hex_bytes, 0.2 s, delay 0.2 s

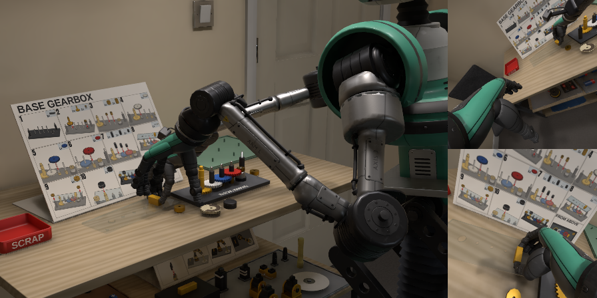R -169 556 1485, -21 96 -19, -67 0 75, 30, tips 15 25 123, 21 71 125, 4 69 124, -12 68 122, -27 69 109. L -94 406 1099, 0 100 0, 80 0 -59, 96, tips 15 12 123, 21 -106 124, 4 -106 125, -13 -107 122, -28 -104 102. Base. Camera 580, 0 28 96, 100 0 0

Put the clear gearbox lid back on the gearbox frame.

82F804757802828801DB08008008007F87E87F68007EE7FF800800800800800800800800800800800800000800800800800800800800800800800800800800800800800800800
